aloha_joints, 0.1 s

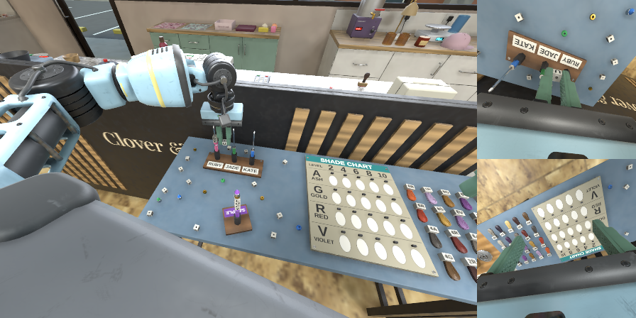R joints 130 57 -83 114 -69 108 -120, 399 -280 1180, 0 0 -100, 0 100 0, 110. L joints 112 42 -93 93 -88 89 -111, 523 234 1013, 0 0 -100, -31 95 0, 14. Torso joints 468. Base. Head 22 47. Camera 146 30 1387, 63 26 -73, 38 -92 0
[1.951, 0.740, -1.614, 1.631, -1.528, 1.561, -1.932, 0.12, 2.264, 1.003, -1.455, 1.983, -1.207, 1.877, -2.092, 1.00, 0.468, 0.000, 0.000, 0.000, 0.392, 0.825]

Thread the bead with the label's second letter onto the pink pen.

[1.994, 0.749, -1.588, 1.523, -1.498, 1.624, -2.096, 0.09, 2.265, 1.003, -1.455, 1.983, -1.207, 1.877, -2.092, 1.00, 0.468, 0.000, 0.000, 0.000, 0.391, 0.825]
